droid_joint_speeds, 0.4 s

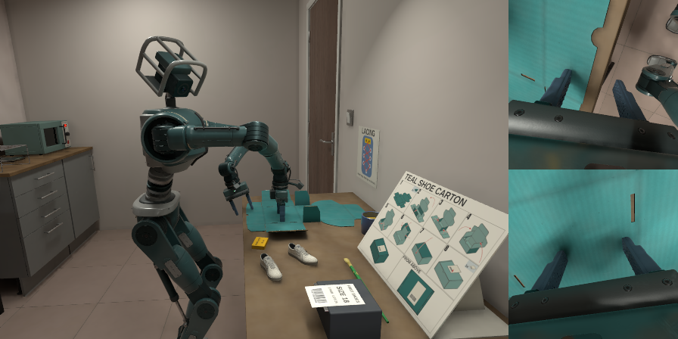R joints 92 13 -124 84 96 -57 69, 467 -55 15, 1 0 -100, -1 -100 0, 84. L joints 82 17 -123 125 44 -77 32, 310 51 9, 34 0 -94, -94 0 -34, 64. Torso joints 407. Base. Camera 296 -1334 507, 5 97 -22, 100 -6 -3

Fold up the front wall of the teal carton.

[0.06, 0.03, 0.03, 0.06, 0.02, -0.05, 0.01, 0.23, -0.03, 0.01, -0.05, -0.07, -0.06, 0.07, -0.06, 0.42, 0.000, 0.000, 0.000, 0.000]
